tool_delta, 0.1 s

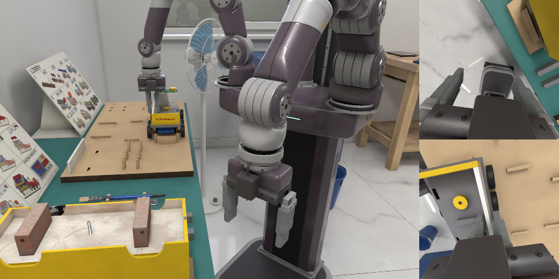R -204 367 1132, 0 100 0, -99 0 -11, 18. L 83 359 456, 0 100 0, -78 0 63, 94. Base. Camera 483, 0 40 92, 100 -1 0

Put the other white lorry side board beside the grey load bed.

R500500492500500500500 L500500500
